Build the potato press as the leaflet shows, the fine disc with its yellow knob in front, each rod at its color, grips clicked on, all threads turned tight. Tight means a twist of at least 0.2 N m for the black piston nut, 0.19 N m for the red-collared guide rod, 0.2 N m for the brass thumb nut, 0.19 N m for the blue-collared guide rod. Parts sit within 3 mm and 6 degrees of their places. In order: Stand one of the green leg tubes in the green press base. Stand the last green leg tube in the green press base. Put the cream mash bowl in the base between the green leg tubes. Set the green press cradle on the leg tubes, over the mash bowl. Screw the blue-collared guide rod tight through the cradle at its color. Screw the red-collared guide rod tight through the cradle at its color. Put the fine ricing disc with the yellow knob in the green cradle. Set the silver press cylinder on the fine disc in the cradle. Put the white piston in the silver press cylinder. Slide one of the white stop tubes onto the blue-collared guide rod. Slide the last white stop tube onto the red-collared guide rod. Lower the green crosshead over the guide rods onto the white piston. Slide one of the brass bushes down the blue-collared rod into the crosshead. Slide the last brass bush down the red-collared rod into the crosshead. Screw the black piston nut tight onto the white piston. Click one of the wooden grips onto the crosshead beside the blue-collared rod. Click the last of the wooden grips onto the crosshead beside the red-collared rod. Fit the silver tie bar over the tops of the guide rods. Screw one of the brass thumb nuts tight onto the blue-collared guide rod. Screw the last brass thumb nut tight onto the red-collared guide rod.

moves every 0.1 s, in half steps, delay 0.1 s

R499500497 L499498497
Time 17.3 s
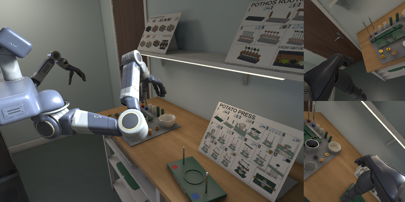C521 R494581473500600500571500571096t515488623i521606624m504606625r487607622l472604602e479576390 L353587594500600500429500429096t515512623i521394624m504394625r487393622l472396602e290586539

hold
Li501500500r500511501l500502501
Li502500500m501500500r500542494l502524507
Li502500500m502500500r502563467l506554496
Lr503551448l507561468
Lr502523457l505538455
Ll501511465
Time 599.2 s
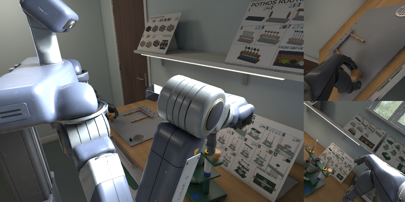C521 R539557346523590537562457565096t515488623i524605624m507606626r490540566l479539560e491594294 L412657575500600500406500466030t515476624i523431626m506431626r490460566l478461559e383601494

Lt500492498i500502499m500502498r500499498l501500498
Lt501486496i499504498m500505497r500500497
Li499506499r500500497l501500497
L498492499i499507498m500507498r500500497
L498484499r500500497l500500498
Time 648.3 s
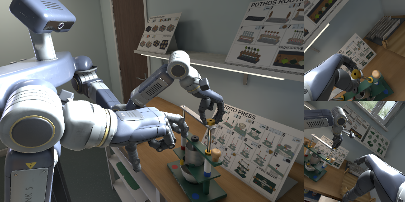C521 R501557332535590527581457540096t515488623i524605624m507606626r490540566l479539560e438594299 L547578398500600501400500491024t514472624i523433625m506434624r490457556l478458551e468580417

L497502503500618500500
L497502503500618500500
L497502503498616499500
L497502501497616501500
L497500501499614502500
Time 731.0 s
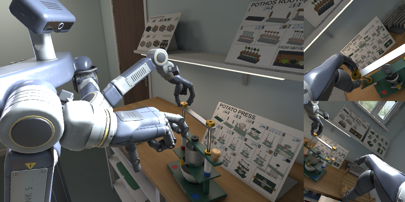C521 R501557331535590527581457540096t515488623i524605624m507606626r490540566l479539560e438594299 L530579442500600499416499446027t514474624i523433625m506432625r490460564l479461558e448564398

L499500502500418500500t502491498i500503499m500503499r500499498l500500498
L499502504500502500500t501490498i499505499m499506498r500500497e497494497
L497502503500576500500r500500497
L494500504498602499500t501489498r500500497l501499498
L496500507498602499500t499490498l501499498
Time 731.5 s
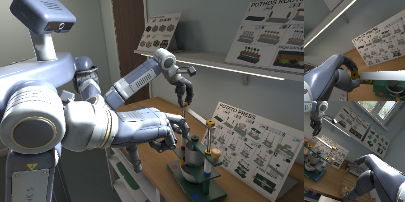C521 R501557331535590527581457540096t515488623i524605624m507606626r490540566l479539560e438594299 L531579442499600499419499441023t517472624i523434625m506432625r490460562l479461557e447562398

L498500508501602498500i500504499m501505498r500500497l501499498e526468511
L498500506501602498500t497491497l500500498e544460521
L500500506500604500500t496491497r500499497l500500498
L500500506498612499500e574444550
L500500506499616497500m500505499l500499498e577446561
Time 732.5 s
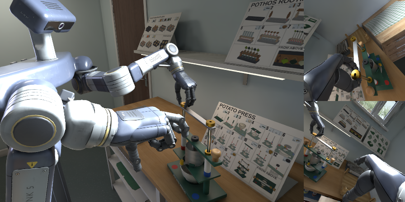C521 R501557332534590527581457540096t515488623i524605624m507606626r490540566l479539560e438594299 L530579443499600500426499567026t517473624i524433625m507432625r490459557l478459552e462545407

L497498501500386500500t500503500i500497500m500496500
L497498501501392498500
L497498501501398498500t499500500i499500500m499501500r500501509l501501507e448556472
L499498502500400500500t499495500i500503500r500501508l501501506
L500498500500400500500t499496500i500504500m500503500r500501507l500501505
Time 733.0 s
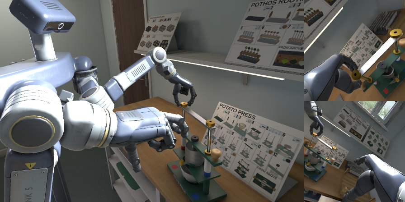C521 R501557331535590527581457540096t515488623i524605624m507606626r490540566l479539560e438594299 L530579442499600499402499480032t516476624i524430625m507429625r491459559l479460554e448557398

L498500499502398501500t499500500i501500500l500500502e508528507
L499500502502398501500t501497499i499500500
L499500504500458500500t501493498i499502499m500502499r500500498l500499498
L497504503500544500500t501490498i499504499m499504499r500500497l501500497
L495502503500592500500l501500497e471478484
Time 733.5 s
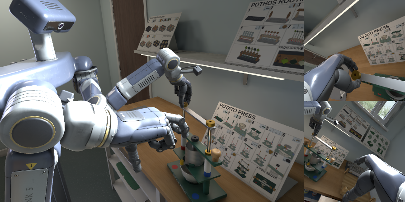C521 R501558331534590527581457540096t515488623i524605624m507606626r490540566l479539560e438594299 L531579442500600499440499420026t515473624i523433625m507432624r491460565l479461558e448564398

L494500506500602500500t500491498i500503499r500500497l501499498
L496500507500602500500t498492498i500504499m500504499r500500497l500500498e515466505
L499500508500602500500l500500498e535462514
L500500506498602499500t497493498r499500497l500500498e549448524
L500500506498608499500t496492498l500499498
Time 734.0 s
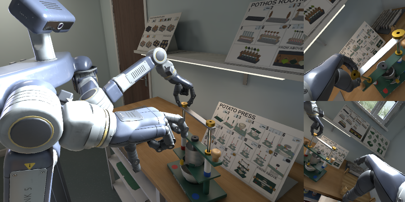C521 R501557331535590527581457540096t515488623i524605624m507606626r490540566l479539560e438594299 L530579442499600500400499503023t517472624i524434624m506433624r491460561l479460555e453553400

L500500506499614497500r500499497l500499498
L500500506499616497500e577452565
L502500507499606497500t497493499i500502500l500500499e563444565
L503500505498530499500t499497500i500501500m500501500r500500501
L501498504498438499500t500501500i500499500m500499500r499501501l500500501
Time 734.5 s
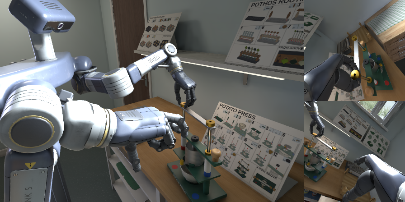C521 R501557332535590527581457540096t515488623i524605624m507606626r490540566l479539560e438594299 L530579443499600501444499583024t517472624i524434625m506433624r491459557l478459552e468541412

L497498501500394500500t500502500i499499500m500498500e433548436
L496498501501384498500t500503500i499498500m500497500
L497498501501390498500m500497500
L497496501500396500500t499500500m500499501r500500502l500501502
L499498502500398500500t499498500r500499507l501502506e458552480
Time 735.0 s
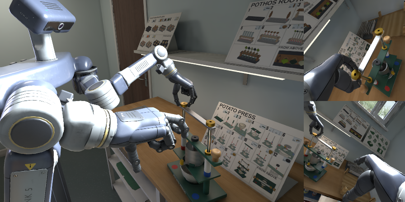C521 R501557331535590527581457540096t515488623i524605624m507606626r490540566l479539560e438594299 L530579442499600500400499501031t517476624i523431625m506429625r490460559l478459553e450556399

L499500502500400500500t499494499i500502500m500502500r500499506l501501505
L498500499500398500500t500490498i500505500m500504499r500499501l501500501
L498500499500394500500t501489497i500505499m500505498r500500497l501500497
L499500502500418500500t502489498i500505499m500504499r500500497l501500497e523504512
L501500503500500500500t503489498m500504499r500500497l501500498
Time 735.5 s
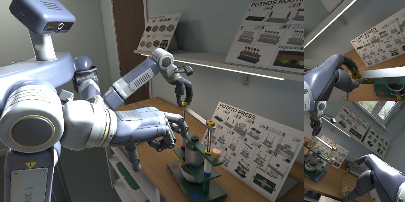C521 R501557331535590527581457540096t515488623i524605624m507606626r490540566l479539560e438594299 L530579442500600499442500419025t513473624i524433625m506433624r490460562l479461556e450565399

L501502503499576502500i499505499r500500497l500500498
L497502503500604500500i499504499m500502499l500500498
L497502503498604499500r500499497l500500498
L499502504500602500500l500499498
L501502504500600500500
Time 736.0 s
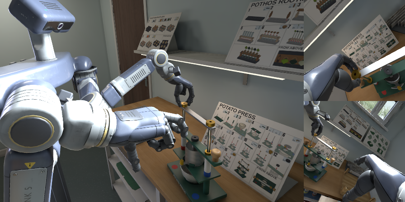C521 R501557332535590527581457540096t515488623i524605624m507606626r490540566l479539560e438594299 L530579442499600499403499476024t516472624i524433625m506433624r490460558l479461553e449557398

L501502504500604500500
L499502502500612500500t499490497r500499499l500499499
L499502502498616499500e577450561
L499502502498616499500e570436569
L499500502498590499500r500499499l500499499e550446559
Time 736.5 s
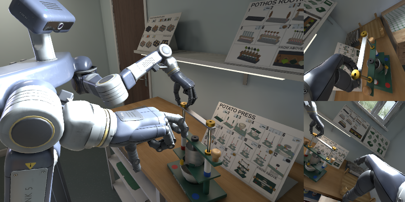C521 R501557331535590527581457540096t515488623i524605624m507606626r490540566l479539560e438594299 L530579443499600500423499564024t516472624i524433625m506433624r490458557l478459551e464546408

L497500501498544499500
hold
hold
L497500501t498490498m500501501r499499500
L497500501501474503500t499495499i500503499m500501500
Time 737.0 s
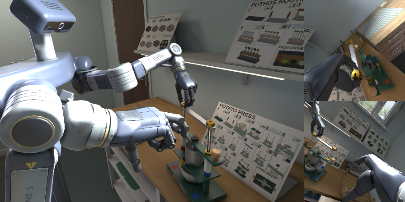C521 R501557331535590527581457540096t515488623i524605624m507606626r490540566l479539560e438594299 L531579443501600500455501589024t515472624i524433625m506434624r490458556l478458550e470539416

L497500501501426503500t501500500i501500500m500500499r500501500
L497500501502394501500t501502500i500498500m500499499r501501500
L494498498500384500500t502503500i499497500m500497500e423558433
L494498498500386500500t502503500i499496500m500496500
L497498501500392500500m500497500
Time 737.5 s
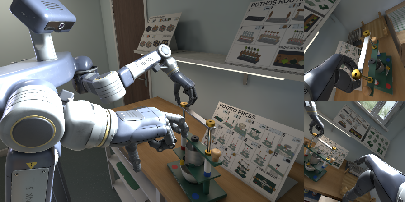C521 R501557331535590527581457540096t515488623i524605624m507606626r490540566l479539560e438594299 L530579442499600500405500530030t515476624i524431625m506432624r491458556l478458550e454550401

L499498504500396500500t500497500i500504500m500502501r499502510l501503509
L499500504500396500500i500504500m500502501e470554488
L497500501502398501500i500504500m500503501
L498498499502398501500t500499500i500499500m500499500
L499498502502398501500t500495499i500501500m500501500r500500499l500500499e530516516
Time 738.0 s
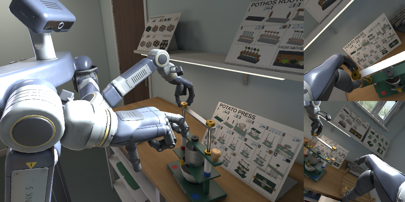C521 R501557332535590527581457540096t515488623i524605624m507606626r490540566l479539560e438594299 L530579442499600499417499445027t515474624i524432625m506432625r490460565l479461559e447562398

L499500504502458501500t501490498i500503499m500503499r500500497l501500497
L497500503500544500500t501490498i500504499
L494500504500592500500t501489498i499504499m500504499r500500497l501499497e473476485
L494500506501602498500m500504499r500500497
L496500507501600498500l500500498e511462504
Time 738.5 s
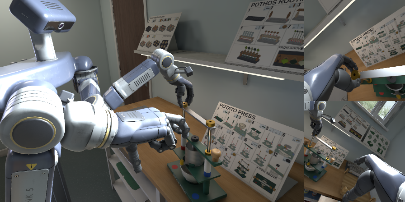C521 R501557331535590527581457540096t515488623i524605624m507606626r490540566l479539560e438594299 L530579442499600499415499448024t517472624i523434625m506432625r490460562l479461556e446560397

L498500506500600500500t498491497i500505499m500505498r500499497l500500498e535460514
L500500506500602500500l500499498
L500500506498608499500t497491497r500499497l500499498
L500500506498614499500e577446555
L500500506498616499500i499503499m500504499r500499498l500499498e576444565
